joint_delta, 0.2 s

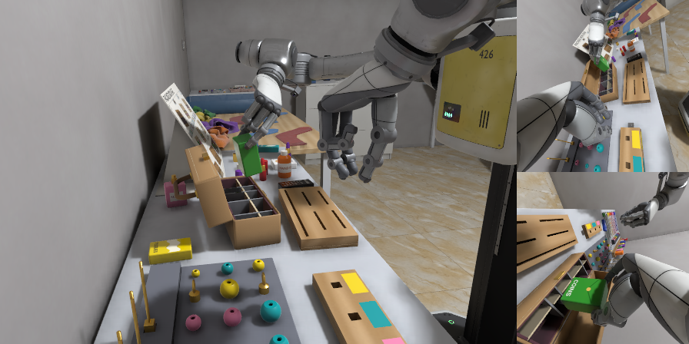R joints 69 55 -54 106 -99 50 136, 615 -43 176, 61 6 -79, -10 99 0, 34, tips 13 16 134, 16 84 135, 7 48 68, -11 47 60. L joints 106 98 -100 132 114 -43 -13, 505 289 203, 0 0 -100, -50 87 0, 12, tips 16 -37 134, 26 -64 135, 7 -65 136, -11 -43 71. Torso joints 627. Base. Camera 698 730 354, -13 -94 -31, -99 15 -3

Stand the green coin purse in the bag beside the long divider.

R507429489503349477602486t499514498i501486498m500500501r500500500 L500500500500500500500501t500499500i500501500r500499499 B500500500
